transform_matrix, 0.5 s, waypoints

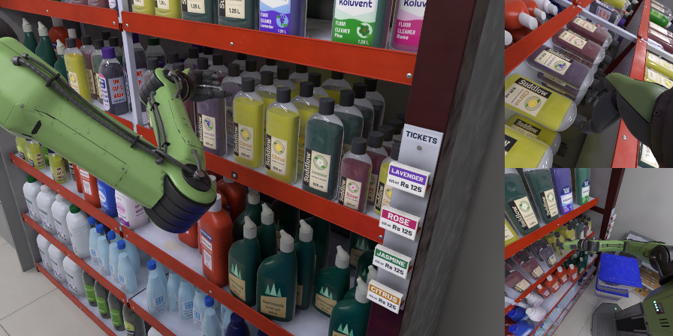R 547 -402 227, 62 -75 -21, 77 64 -2, 44, tips 15 17 125, 21 77 126, 4 76 125, -13 76 121. Base. Camera -434 -622 534, 88 13 -46, 14 -99 0
matrix: -0.150 0.766 0.625 0.547 0.146 0.642 -0.753 -0.402 -0.978 -0.021 -0.208 0.227; gripper: 0.044; thumb: 0.015 0.017 0.125; index: 0.021 0.077 0.126; middle: 0.004 0.076 0.125; ring: -0.013 0.076 0.121
base: 0.000 0.000 0.000

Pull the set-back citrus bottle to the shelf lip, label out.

matrix: -0.103 0.817 0.567 0.604 0.140 0.576 -0.805 -0.455 -0.985 -0.004 -0.173 0.226; gripper: 0.047; thumb: 0.015 0.015 0.125; middle: 0.004 0.077 0.125; ring: -0.013 0.078 0.121
